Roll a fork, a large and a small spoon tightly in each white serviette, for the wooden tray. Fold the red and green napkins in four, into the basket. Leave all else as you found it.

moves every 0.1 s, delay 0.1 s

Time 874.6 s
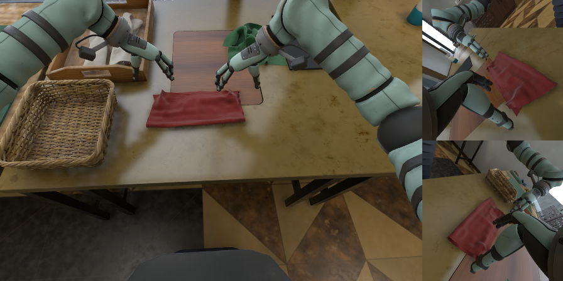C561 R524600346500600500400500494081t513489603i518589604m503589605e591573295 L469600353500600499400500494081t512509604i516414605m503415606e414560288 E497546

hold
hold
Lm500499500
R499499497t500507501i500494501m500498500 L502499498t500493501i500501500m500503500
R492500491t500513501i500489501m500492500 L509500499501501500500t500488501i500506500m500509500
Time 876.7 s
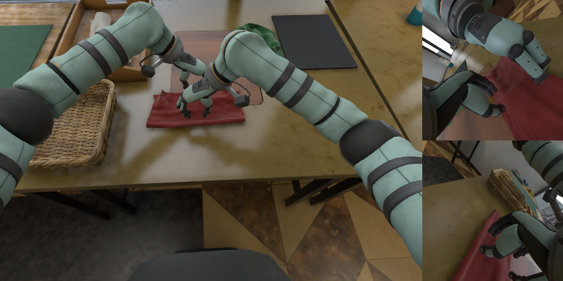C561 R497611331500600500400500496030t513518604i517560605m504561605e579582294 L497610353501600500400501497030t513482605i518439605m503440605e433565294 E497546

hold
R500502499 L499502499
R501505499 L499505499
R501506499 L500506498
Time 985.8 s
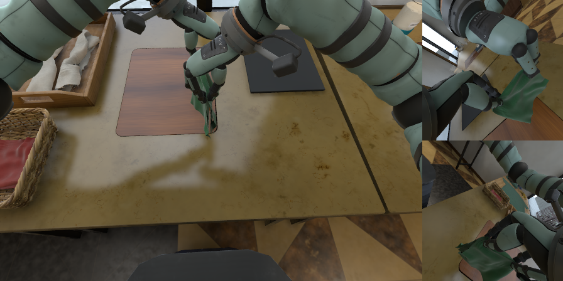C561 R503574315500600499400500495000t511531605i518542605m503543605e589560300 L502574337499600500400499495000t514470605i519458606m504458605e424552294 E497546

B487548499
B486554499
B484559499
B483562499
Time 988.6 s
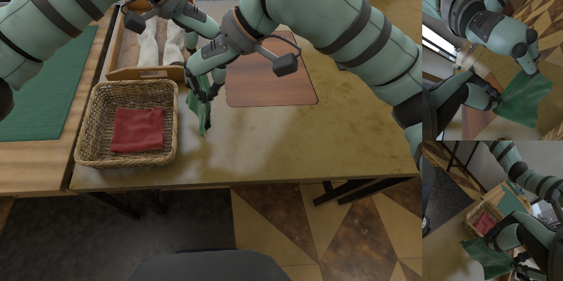C561 R504574315500600500400500495000t511531605i518542605m503543605e590560300 L503574337500600500400500495000t514470605i519458606m504458605e426552295 E497546

hold
hold
hold
hold
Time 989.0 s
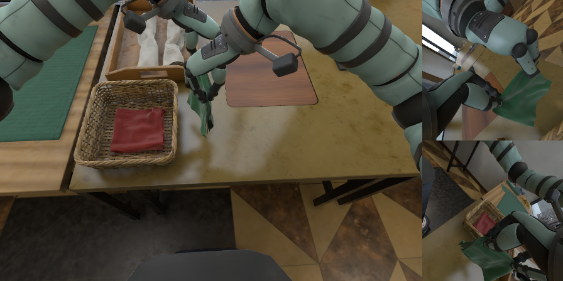C561 R504574315500600500400500495000t511531605i518542605m503543605e590560300 L503574337500600500400500495000t514470605i519458606m504458605e426552295 E497546

hold
hold
hold
hold
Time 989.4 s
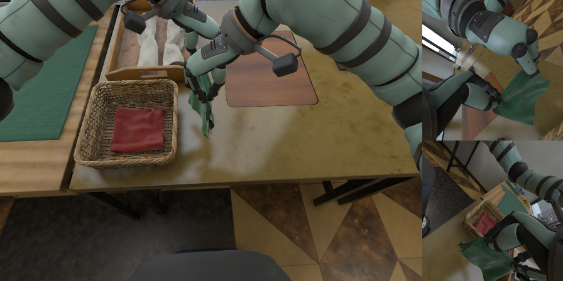C561 R504574315500600500400500495000t511531605i518542605m503543605e590560300 L503574337500600500400500495000t514470605i519458606m504458605e426552295 E497546

hold
hold
hold
hold
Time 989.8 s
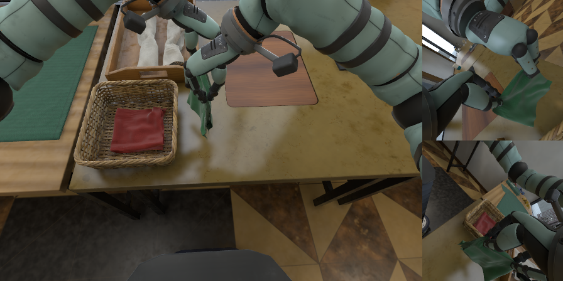C561 R504574315500600500400500495000t511531605i518542605m503543605e590560300 L503574337500600500400500495000t514470605i519458606m504458605e426552295 E497546

hold
R499499499 L499499499500500499500
R495503499500500496500 L494503498500500496500
R490506499501499492500 L489507498501499493500
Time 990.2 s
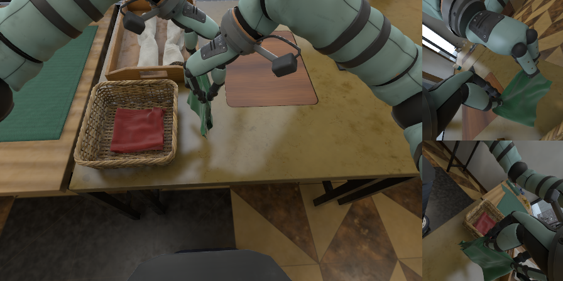C561 R503575315502600499400502495000t511531605i518542605m503543605e589559301 L502575337502600500400502495000t514470605i519458606m504458605e424554294 E497546

R487508498501499491500 L486509499501499491500
R486508498501499491500 L485508498500499491500
R484507498501500492500 L484508498500499492500
R482507498501500494500 L483507498500500493500
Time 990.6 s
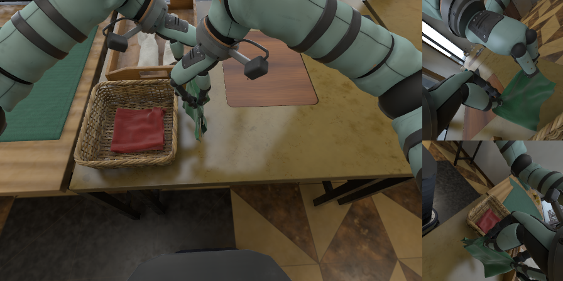C561 R498579315516599501401516494000t511531605i518542605m503543605e581555304 L496579337515599501401515493000t514470605i519458606m504458605e417562289 E497546

R481506498500500494500 L481506498500500494500
R481506498500500494500 L481506497500500494500
R480506498501500495500 L480506498500500494500
R481506497501500495500 L481506498501500495500
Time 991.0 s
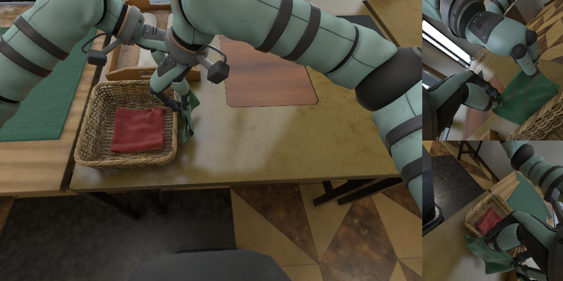C561 R489582315525597501403525494000t511531605i518542605m503543605e570553305 L488582336525597501403525493000t514470605i519458606m504458605e410568284 E497546

R483504497501500496500 L483505498501500496500
R485503498501500498500 L485504498
R486503498500500499500 L486504498500501499500
R486503498500500499500 L486503498
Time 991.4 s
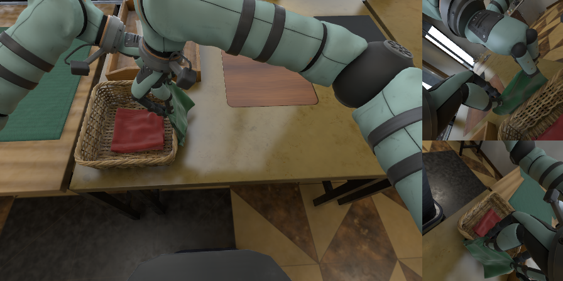C561 R482585314529596501405529494000t512531605i518542605m503543605e561552306 L481585336529596502405529494000t514470605i519458606m504458605e406571279 E497546

R486503498 L486503498500500499500
R486503498501500499500 L486503498
R488505498 L487505498500500499500
R489507498500500500500 L489507498
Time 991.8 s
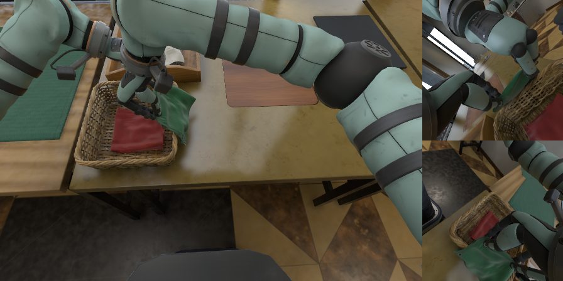C561 R476587314531595502405531494000t512531605i518542605m503543605e555552305 L474587336531595502405531494000t514470605i519458606m504458605e402572276 E497546

R490508499 L490507499
R490508499 L490508499
R490508498 L490508498
R490507498 L490508498
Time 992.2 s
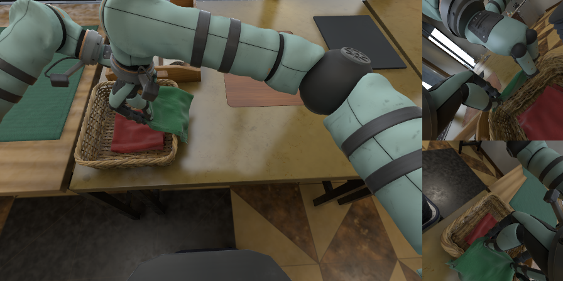C561 R471592313531595502405531494000t512531605i518542605m503543605e550554304 L469592335531595502405531494000t514470605i519458606m504458605e400574273 E497546

R491507498 L491507498500500501500
R493507499500500502500e493511496 L493506498
R494506498e494512496 L493506499500500502500
R494506498501500502500 L493506499
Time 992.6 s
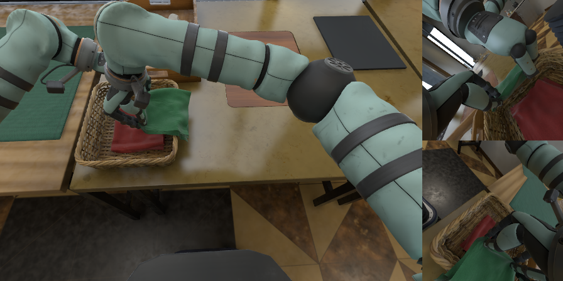C561 R467595313530595501405530494000t512531605i518542605m503543605e546558302 L465595335529596502405530494000t514470605i519458606m504458605e399575272 E497546

R493507498501500502500 L493507498500500502500
R493506499500500502500 L493506498500500502500
R496503499 L496503499
hold
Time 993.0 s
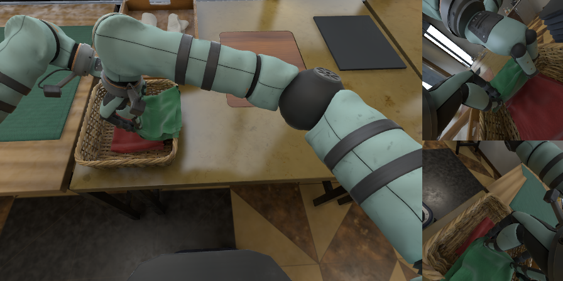C561 R464598313528596501404528494000t512531605i518542605m503543605e544560301 L462598335528596502404528494000t514470605i519458606m504458605e398576270 E497546

hold
hold
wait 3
R502498499
hold
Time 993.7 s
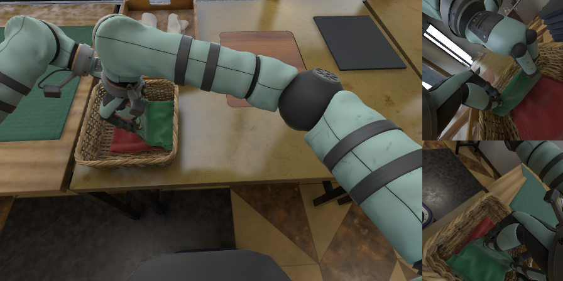C561 R464598313527596502404527494000t512531605i518542605m503543605e545560301 L462598335527596502404528494000t514470605i519458606m504458605e398576270 E497546

hold
hold
R497501499500500501500 L497501498500500501500
R494504498500500503500 L494504498500500503500
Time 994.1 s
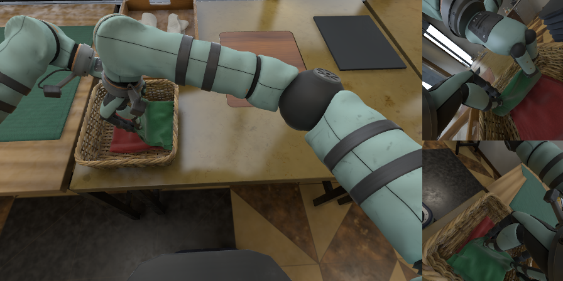C561 R463599313527596501404527494000t512531605i518542605m503543605e544561301 L462599335527596502404527494000t514470605i519458606m504458605e398576270 E497546

R493505497500500504500 L493505498500500504500
R493505498500500504500 L493505498500500504500
R493505498500500503500 L493505498500499504500
R493505498500500503500 L493505498500499503500
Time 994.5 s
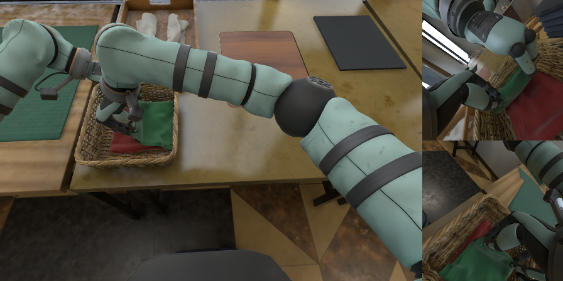C561 R460602312522598501403522494000t512531605i518542605m503543605e543564300 L458602334521598502403521493000t514470605i519458606m504458605e397575269 E497546

R493505498500500504500 L493505498500500503500
R493505498501500504500 L493505498499500504500
R493505498501500504500 L494505498499500504500
R494505498500500503500 L494504498500500503500
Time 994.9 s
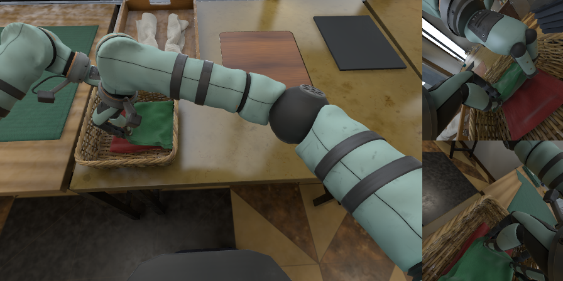C561 R456605312516599501402517494000t512531605i518542605m503543605e542567298 L454605334516599501402516493000t514470605i519458606m504458605e396575268 E497546

R494504498500500503500 L494504498500500503500
R494503497500500503500 L494504498500500503500
R494504497500500503500 L494504498500500503500
R494504498500500504500 L494503498500500504500
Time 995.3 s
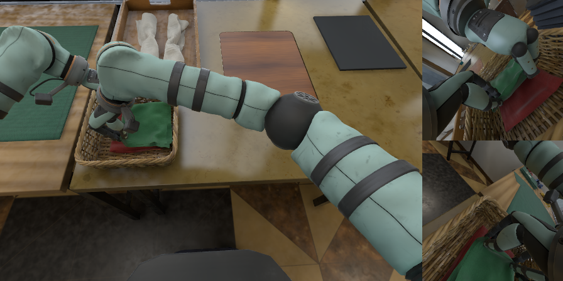C561 R452607311512599501401512494000t512531605i518542605m503543605e540569297 L451608333512599501401512493000t514470605i519458606m504458605e395575267 E497546

R495503499500500504500 L495503498500500504500
R496502499500500503500 L496502498500500503500
R497502498500500503500 L496502498500500503500
R497502498500500503500 L496502499500500503500
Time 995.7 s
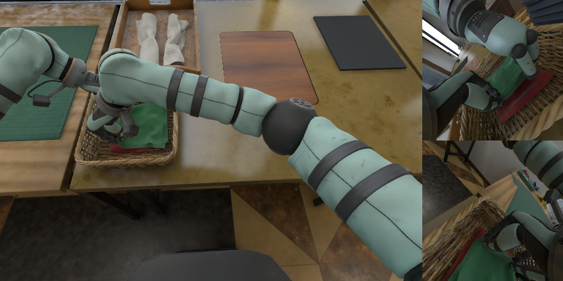C561 R450609311508600501400508494000t512531605i518542605m503543605e540572296 L449609333507600500401507493000t514470605i519458606m504458605e394574267 E497546

R497502499500500503500 L497502499500500503500
R497501499500500503500 L497501499500500503500
R499500499500500502500 L499500499
R500499499 L500499499
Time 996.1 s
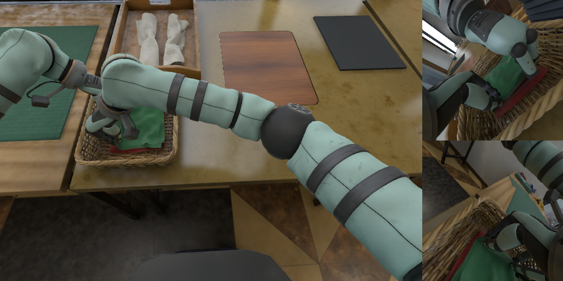C561 R448611311504600500400504493000t512531605i518542605m503543605e540573295 L447611333504600500400504493000t514470605i519458606m504458605e394574267 E497546

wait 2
Ri499491496
Rt502511496i500496498m501499498 Lt499488496i498505498m500501499
Rt502502499i500505500m501506500 Lt499498498i499496499m499493499
Rt501495499i500510500m500510500 Lt498505499i500487501m499489500
Rt501493500i500511500m500510500 Lt499507500i499489500m500489500
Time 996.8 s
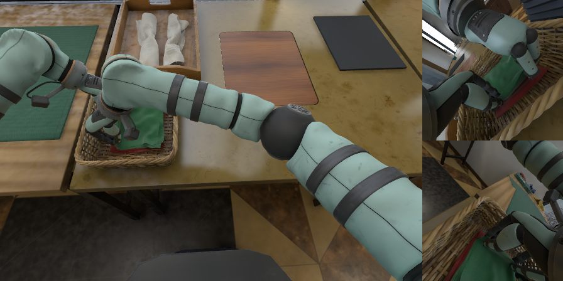C561 R448611311504600500400504493001t512532604i518545605m504546605e539573295 L447611333504600500400504493001t514469604i518456605m504455605e394574267 E497546

Rt500493500m500506500
R502499499i500504500 L501498499500501501500t500503500m500497500
Rt500499500i500501500
hold
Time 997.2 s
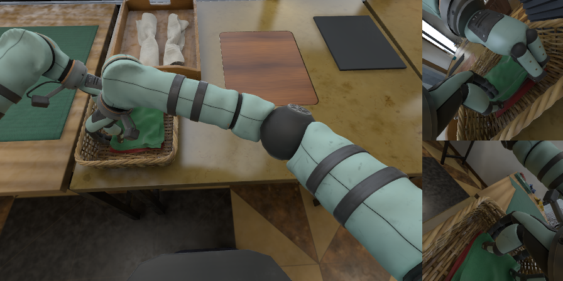C561 R448611311504600500400504493017t513525604i518554605m504554605e540573295 L447611333503600500400503494017t513475604i517446606m504446605e394573267 E497546

Li501501500
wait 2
R501494498500500501500 L501494499
R500490498 L501491499
R500489499500500501500 L501490499
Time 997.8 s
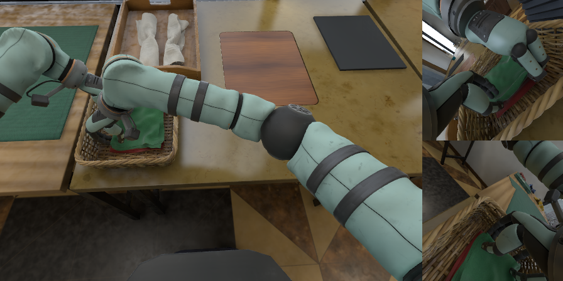C561 R448610311503600500400503493017t513525604i518554605m504554605e540573295 L447610333503600500400503494016t513475604i518447606m503446605e394572267 E497546

R500490499 L500489498
R500490499500500501500 L500489499501499501500
R501489499 L500489499
R501486499500500501500 L501486499500500501500
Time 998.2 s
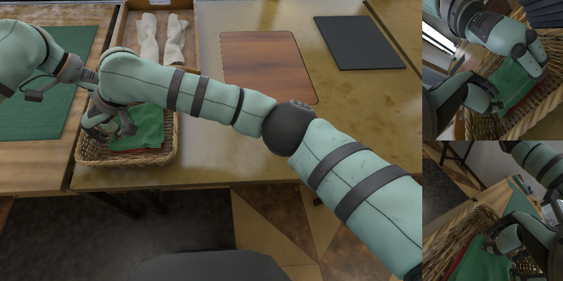C561 R448606311502600500400502493017t513525604i518554605m504554605e540571296 L447606333502600501400502493016t513475604i518447606m503446605e393570268 E497546

R501482499 L501482499
R501479498499500501500 L501480499
R501479498 L501479499500500501500
R501480499500500501500 L501479499
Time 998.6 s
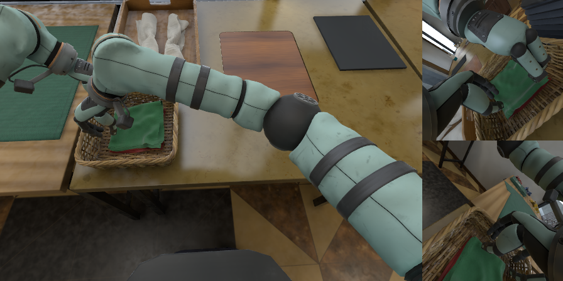C561 R448598311501600499400501493017t513525604i518554605m504554605e540567298 L447599333501600501400501493016t513475604i518447606m503446605e392566269 E497546

R502481500 L501481499
R502488499 L501488499
L501495499
hold
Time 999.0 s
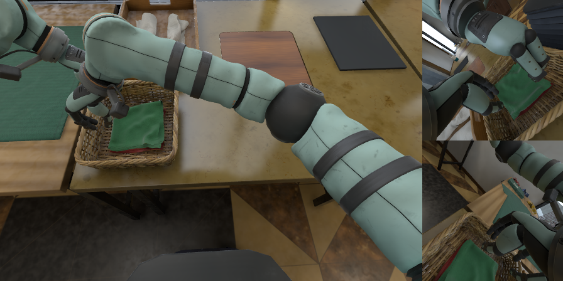C561 R448593311500600499400500494017t513525604i518554605m504554605e540565299 L447593333501600500400501493016t513475604i518447606m503446605e392563270 E497546

R501498499
R502497499t500497500i500503500m500503500 L501497499t500503500i500496500m500497500
R510492499500502501500t500491500i500508500m500509500 L498492499500499501500t500509500i500491500m500491500
R519487499500503501500t500486500i500514500m500514500 L496487498500497501500t500514500i500486500m500486500
R523485500501503500500t500483500i500517500m500517500 L495484498500497500500t500517500i500483500m500483500
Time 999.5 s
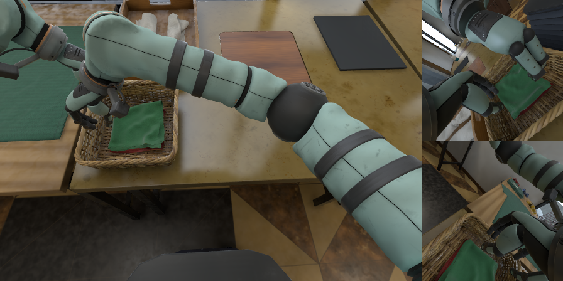C561 R451591311499600500400499495027t513520604i518559605m504559605e545564300 L446591333500600500400500492027t513480604i518441606m503441605e391561269 E497546

R523484500500503499500t500482500i500518500m500518500 L494484499500497500500t500518500i500482500m500483500
R523484500500504500500t500482500i500518500m500518500 L494485499500496500500t500518500i499482500m500482500
R522484500500504500500t500482499i500516499m500517500 L494485499500496501500t500517499i499485499m500483500
R522485500500503500500 L495484499500497501500t500512499i500490498
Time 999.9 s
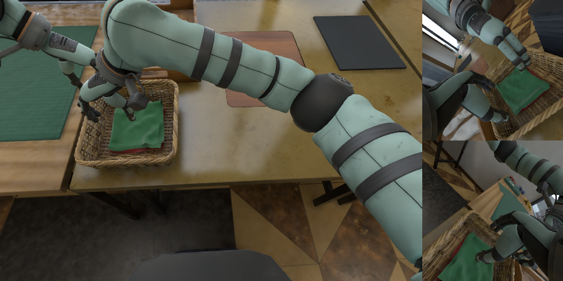C561 R460585311499600500400499501071t512498605i518582606m503581605e554562303 L443585333500600500401500486071t513502605i518418606m503419606e389557268 E497546

R524485500500503500500 L494484498500497500500
R529487501500505500500 L493487497499496500500
R534490504500507499500 L493490495500494500500
R537491505499507499500 L493491494500494500500
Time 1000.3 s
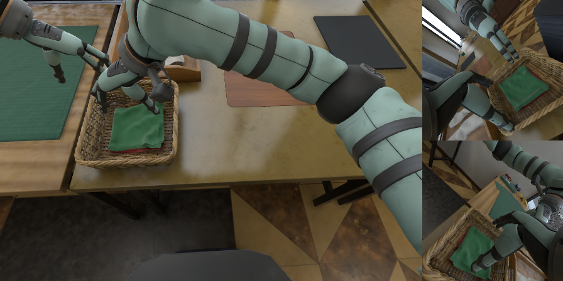C561 R472579312499600501400499508081t513489603i518589604m503590605e566559305 L439579332500600500402500481081t513510603i518413605m503410605e387554266 E497546

R537491504499507500500 L493491494500494500500
R537491505500507500500e532499497 L493491495500494500500
R537491505500507499500e531498495 L492491495500494500500
R537491505499507499500 L492491495500494500500
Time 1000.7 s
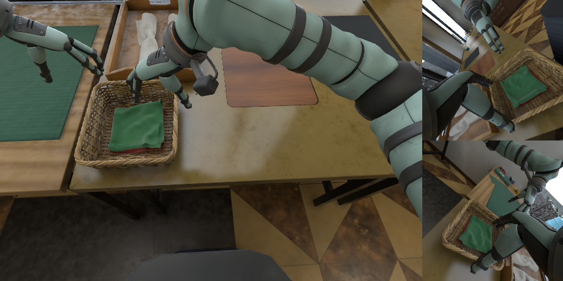C561 R488576315499600501402499519081t512489603i518589604m503590605e580558303 L436576330500600500404500472081t513510603i518413605m503410605e384551261 E497546

R537491505499507500500 L492491495500494500500
R537491505500507500500 L492491495500494501500
R537491505500507500500 L493490495500494501500
R537491505500508500500 L492491494500494500500
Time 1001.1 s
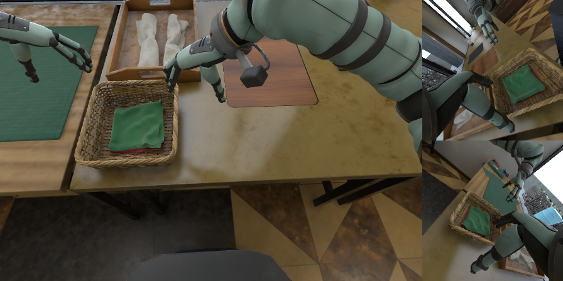C561 R503572318499600501404499529081t512489603i518589604m503590605e595555299 L432573328499600500407499463081t513510603i518413605m503410605e381548257 E497546

R536491504500508499500 L492491494500494500500
R536491504500507499500e526496486 L492491495500494500500
R537491505500507500500 L492491495500494500500
R537491505499507500500 L493491495500494500500
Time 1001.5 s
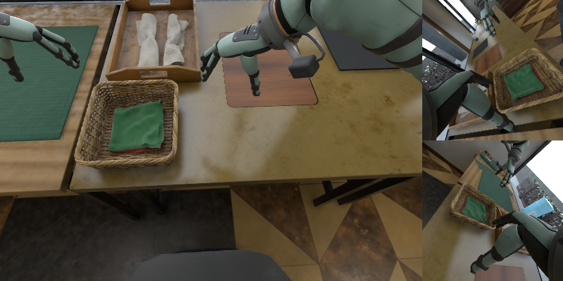C561 R519569321499600501408499540081t512489603i518589604m503590605e608552293 L428569326500600500411500454081t513510603i518413605m503410605e379545253 E497546

R537491505499507499500 L493490495500494500500
R536492505500507499500 L492491494500494500500
R534492504500507500500 L492492495500495500500
R521494502500505500500 L495494497500497500500
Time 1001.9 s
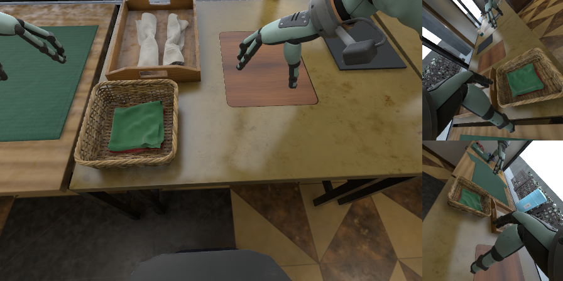C561 R535566323499600500413499550081t512489603i518589604m503590605e619548284 L424566324500600500416500446081t513510603i518413605m503410605e377541248 E497546

L499497498
R500499500
hold
hold
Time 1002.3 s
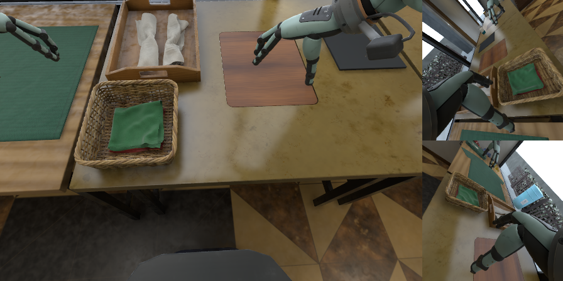C561 R539565324499600500415499552081t512489603i518589604m503590605e620548283 L424565324500600500417500445081t513510603i518413605m503410605e377541248 E497546

hold
hold
hold
hold
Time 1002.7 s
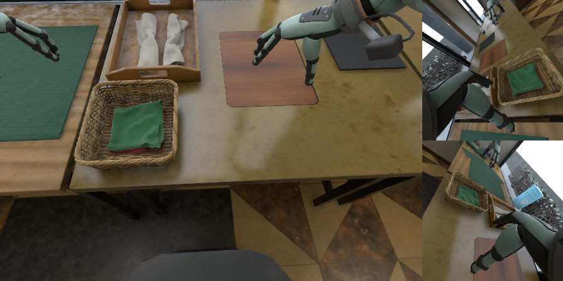C561 R539565324500600500415499552081t512489603i518589604m503590605e620548283 L424565324500600500417500445081t513510603i518413605m503410605e377541248 E497546

hold
hold
hold
hold
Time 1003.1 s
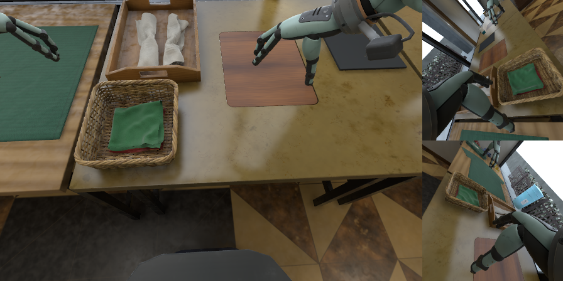C561 R539565324500600500415499552081t512489603i518589604m503590605e620548283 L424565324500600500417500445081t513510603i518413605m503410605e377541248 E497546

hold
hold
hold
hold
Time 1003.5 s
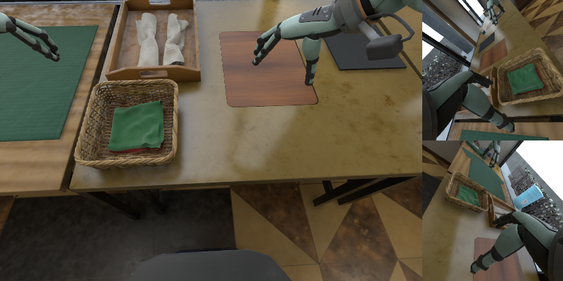C561 R539565324500600500415499552081t512489603i518589604m503590605e620548283 L424565324500600500417500445081t513510603i518413605m503410605e377541248 E497546

done
